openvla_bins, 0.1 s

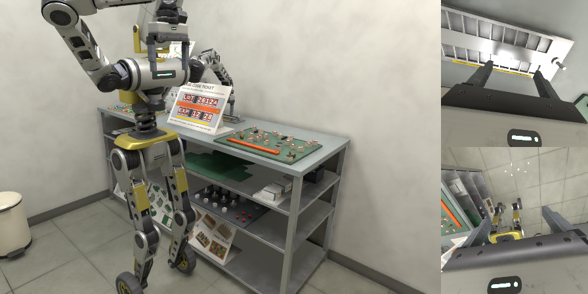R -153 -243 846, -2 94 34, -66 24 -71, 110. L 37 -236 1918, -2 94 34, 75 24 -62, 86. Base. Camera 1326, 2 -94 -34

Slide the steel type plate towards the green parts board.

128 128 128 128 128 128 255 128 134 130 128 128 128 199 128 128 128
